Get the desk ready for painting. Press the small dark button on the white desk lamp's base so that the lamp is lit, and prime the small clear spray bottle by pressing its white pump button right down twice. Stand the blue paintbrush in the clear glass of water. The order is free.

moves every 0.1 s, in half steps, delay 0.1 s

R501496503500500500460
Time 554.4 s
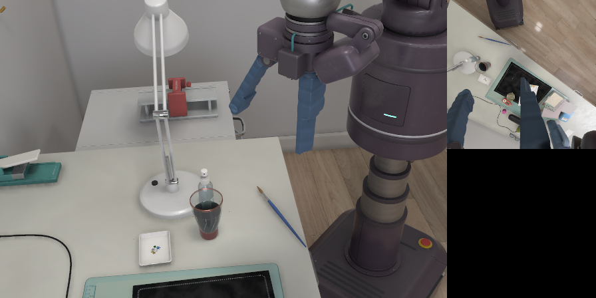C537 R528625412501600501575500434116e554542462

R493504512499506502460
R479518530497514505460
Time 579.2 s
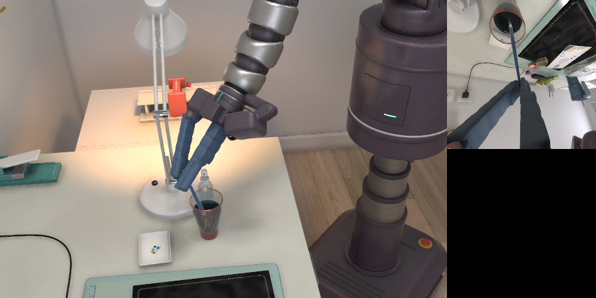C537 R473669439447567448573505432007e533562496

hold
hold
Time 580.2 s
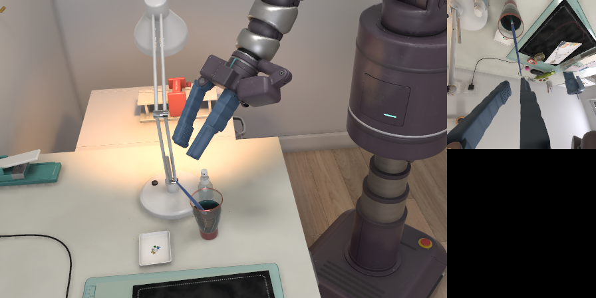C537 R480652446446566448573505431027e541548504

R522448522
R514462512
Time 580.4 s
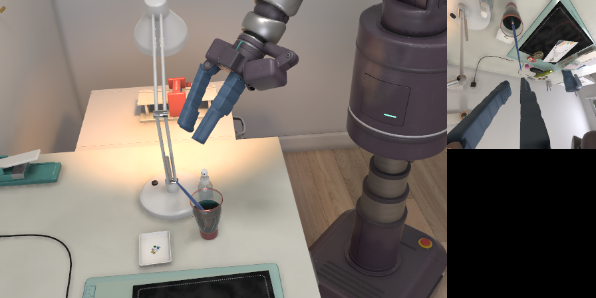C537 R483645449446567448573505431027e545541508

R508482507
R503492502
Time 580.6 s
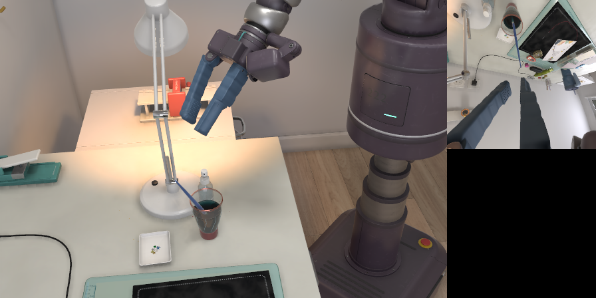C537 R484643450447567448573505432027e547538510

hold
hold
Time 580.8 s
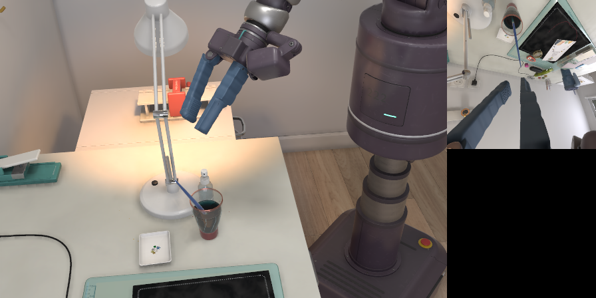C537 R484642450447567448573505432027e547538511

hold
hold
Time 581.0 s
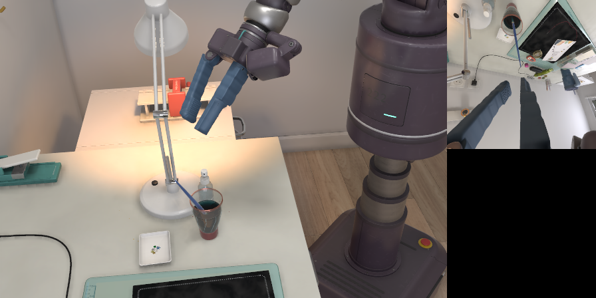C537 R484642450447567448573505432027e547538511

hold
hold
